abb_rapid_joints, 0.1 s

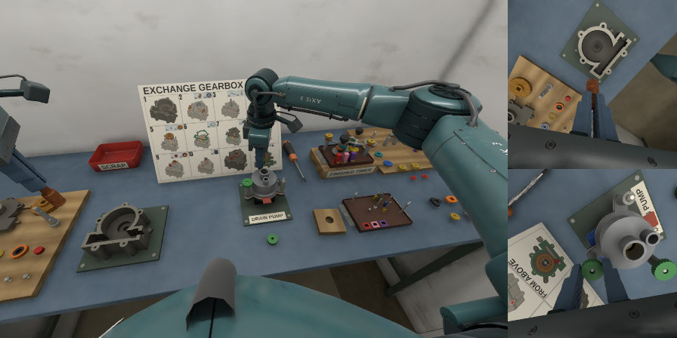R joints 89 23 -91 79 -91 89 164, 527 -94 976, -1 0 -100, -95 32 1, 26. L joints 107 71 -89 113 -78 103 -22, 391 328 1101, 1 0 -100, -91 -42 -1, 5. Torso joints 426. Base. Head -9 45. Camera 110 -12 1357, 70 -11 -70, -15 -99 0
T_ROB_R: MoveAbsJ [88.6,22.8,-91.1,78.7,-90.7,88.5,164.3], vmax, fine, tool0;
T_ROB_R: g_MoveTo 26.3;
T_ROB_L: MoveAbsJ [106.5,70.8,-88.7,113.0,-78.4,103.0,-21.5], vmax, fine, tool0;
T_ROB_L: g_MoveTo 4.8;
Set_torso [426.4];
Set_base [0.0,0.0,0.0];
Set_head [-8.5,44.7];

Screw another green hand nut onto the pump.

T_ROB_R: MoveAbsJ [88.7,22.9,-90.8,78.7,-90.4,88.6,158.1], vmax, fine, tool0;
T_ROB_R: g_MoveTo 0.0;
T_ROB_L: MoveAbsJ [106.5,70.8,-88.7,113.1,-78.4,103.0,-21.5], vmax, fine, tool0;
T_ROB_L: g_MoveTo 0.0;
Set_base [-0.1,0.0,0.0];
